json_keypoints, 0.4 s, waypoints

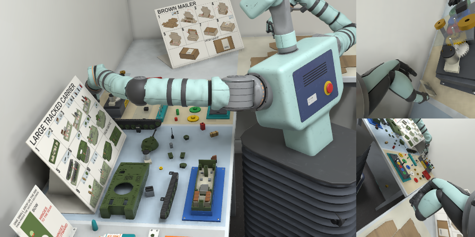R 387 -351 201, 0 0 -100, 54 84 0, 0, tips 18 37 68, 15 40 104, 5 36 62. L 731 386 62, 0 0 -100, -100 -6 0, 34, tips 13 -7 104, 13 -71 105, 5 -37 63. Base. Camera -670 1162 919, 65 -56 -52, -69 -72 -9
{"right": {"points": [386.5, -350.9, 320.8, 381.3, -358.9, 200.8, 392.1, -342.1, 200.8], "thumb": [18.0, 37.1, 67.6], "index": [14.5, 39.8, 104.5], "middle": [5.1, 36.5, 62.4]}, "left": {"points": [731.7, 386.6, 182.2, 704.6, 384.5, 62.2, 758.3, 387.8, 62.1], "thumb": [12.6, -7.3, 104.4], "index": [12.6, -70.9, 105.2], "middle": [5.2, -36.6, 62.5]}, "base": [0.0, 0.0, 0.000]}

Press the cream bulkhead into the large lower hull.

{"right": {"points": [386.6, -350.9, 320.7, 381.5, -359.0, 200.7, 392.2, -342.2, 200.8], "thumb": [18.0, 36.7, 67.4], "index": [14.2, 40.4, 104.7], "middle": [5.1, 36.9, 62.4]}, "left": {"points": [729.3, 388.2, 156.2, 702.0, 385.9, 36.3, 756.0, 389.6, 36.2], "thumb": [12.6, -6.7, 104.4], "index": [12.8, -70.9, 105.3], "middle": [5.2, -36.4, 62.7]}, "base": [0.1, -0.1, 0.000]}
